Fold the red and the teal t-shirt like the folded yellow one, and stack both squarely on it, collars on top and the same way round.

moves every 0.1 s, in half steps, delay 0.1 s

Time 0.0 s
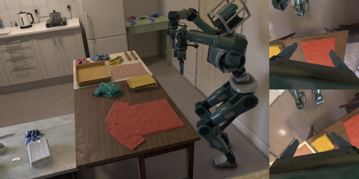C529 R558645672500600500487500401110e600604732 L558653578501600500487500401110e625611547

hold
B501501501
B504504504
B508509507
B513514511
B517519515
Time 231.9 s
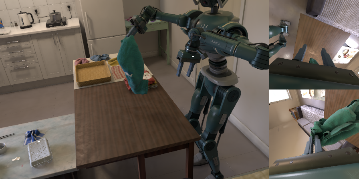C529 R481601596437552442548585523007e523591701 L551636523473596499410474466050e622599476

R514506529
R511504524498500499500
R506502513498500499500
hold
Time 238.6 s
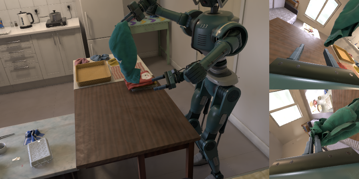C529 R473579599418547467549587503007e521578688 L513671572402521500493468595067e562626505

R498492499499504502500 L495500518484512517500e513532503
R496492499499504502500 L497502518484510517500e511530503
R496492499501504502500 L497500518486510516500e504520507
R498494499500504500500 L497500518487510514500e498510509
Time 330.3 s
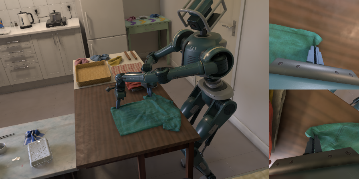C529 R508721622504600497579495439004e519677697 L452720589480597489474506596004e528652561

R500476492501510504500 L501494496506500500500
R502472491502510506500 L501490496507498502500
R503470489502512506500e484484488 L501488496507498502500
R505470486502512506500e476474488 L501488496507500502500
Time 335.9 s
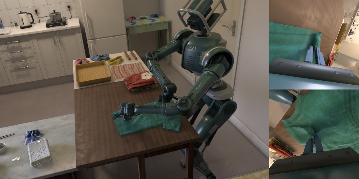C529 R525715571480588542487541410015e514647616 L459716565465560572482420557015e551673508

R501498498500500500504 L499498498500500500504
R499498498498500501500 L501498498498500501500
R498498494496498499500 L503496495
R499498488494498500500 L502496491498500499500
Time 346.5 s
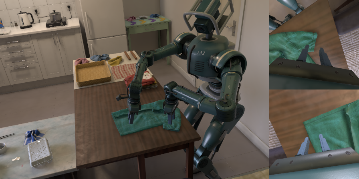C529 R475705526476597498479497598035e508639598 L536705522501600505458505409037e586652464

R492508488502486501500 L504506507499490498500
R495506489502488501500 L504506507500492500500
R498504492502492501500
L501502502500498500500
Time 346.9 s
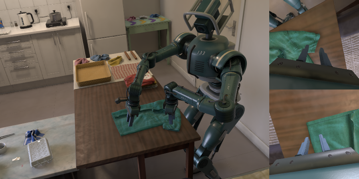C529 R473707523475597497470495595035e510641595 L537707523502600505464505407037e586653464

hold
hold
R496506499499500498500 L498506499500502500500
R491512496 L496512499
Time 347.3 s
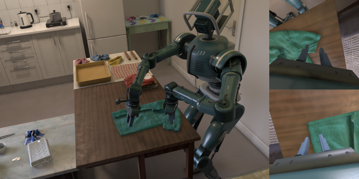C529 R473707523475597497469495595035e510641594 L537707523502600505465505407037e585653465

R490520494 L496520501500504500500
R490524494499500498500 L496524501
R491526496 L496526499500504500500e497504503
R493528496 L496528499
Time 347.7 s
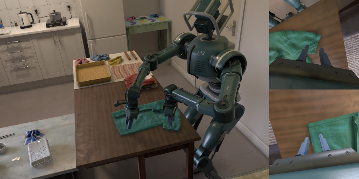C529 R471711522477597497469495595035e513645591 L536711523502600505462505407037e585655465

R493528496502500499500 L498528501
R495526497 L501528502
R498520499500500500500 L500524500
R498516499 L498518501
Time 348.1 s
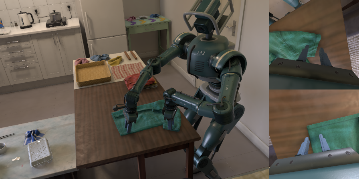C529 R470717522478597498469495595035e517649587 L535717523502600505462505408037e585657466

R499510498 L498510501
L500504500
hold
hold
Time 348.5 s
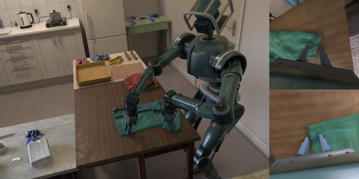C529 R470719521477597498469495595035e519649586 L535719523502600505462505408037e585658466

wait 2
R500502500 L500502500
R500504500 L500504500
R500506500 L500506500
R500506500 L500506500
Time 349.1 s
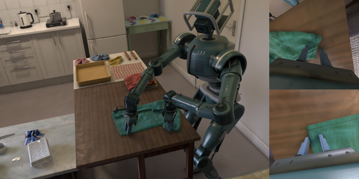C529 R469719521477597498469495595035e519650586 L535720523502600505462505408037e585658466

R500506500 L500506500
R502506499 L500506500
R502508499 L500508500
L500508500
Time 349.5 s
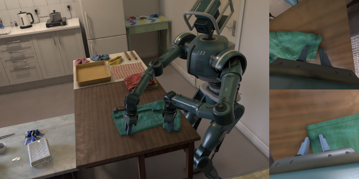C529 R469720521477597498469495595034e519650586 L535721523502600505462505408036e585658466

hold
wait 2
R500506500500500500491 L501508502502502499494
R499506504 L501506504
R498506507502500499490 L504506507500500500490
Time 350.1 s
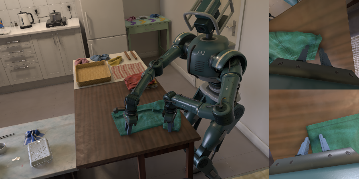C529 R470720521477597497469495595027e518650587 L535721523502600505461505408032e585658466

R496506509 L505506509
R498506507500500500494 L504506505500500500490
R496506509 L504506507
R496508509500500500494 L504506505499500498495
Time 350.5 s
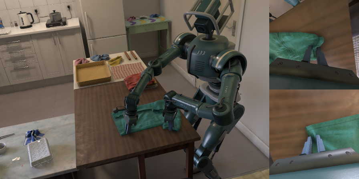C529 R469720523477597497469495595016e516650589 L536721525502600505461505408014e585659467

R496508509 L504506505
R498506507501500498497 L504506505500500500497
R498506509 L504506507
R500508506500500500500 L504508505
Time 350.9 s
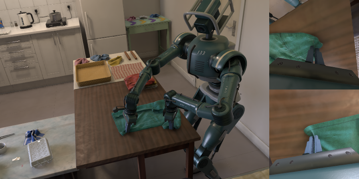C529 R469720524478597497469495595004e515650590 L536721526502600505461505408006e584659467

hold
L503506503
L502506501
hold
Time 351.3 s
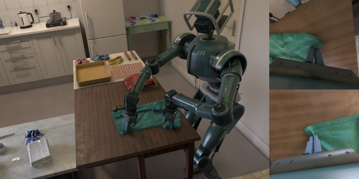C529 R469720524477597497468495595004e514650591 L536721527501600505461505408006e584659467

hold
hold
hold
L502508499
hold
hold
R499508502 L502506499
hold
hold
hold
L502508499
hold
hold
L502506499
hold
hold
hold
L502508499
hold
hold
hold
L502506499
hold
hold
hold
L502508501
hold
hold
L502506499
R499510502
hold
R499508502 L502508499
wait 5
L502506499
hold
hold
L502508499
hold
hold
hold
hold
L502506499
hold
hold
hold
R499504504 L501498504498496501500
R499500504498500499500 L500488506498492501500
R497496505495500497500 L498478507497488503500
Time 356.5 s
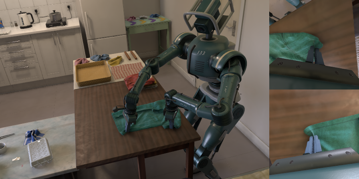C529 R469720525478597496468497595004e513649592 L536719528501600504465504407006e584659467

R497492505 L498472509497488503500
R499488504496500499500 L497470511495488504500
R499488504493500498500 L495468514495486504500
R498488507493500498500 L494468516495484505500
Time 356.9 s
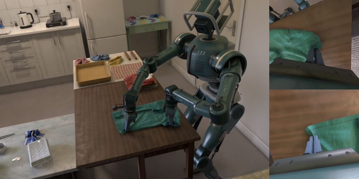C529 R468718526479597493468500595004e509648597 L536713530498600501472500404006e581658468

R498488507493502498500 L494468516495484505500
R498488507493502498500 L495468518495484505500
R498488509493500496500 L493468521495482504500
R496490509491500496500 L492470525493480504500
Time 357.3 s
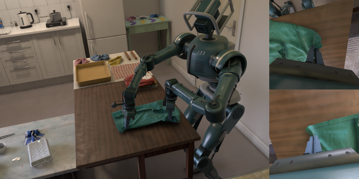C529 R468715527481597488469506595004e506647602 L534706533494600497485496401006e575656471

R496490509489500497500 L491472527493478504500
R497492511488500495500 L492472531493478504500
R495490514486500494500 L489470534493478504500e449472533
R496492516486500494500 L488472539493478504500e445460536
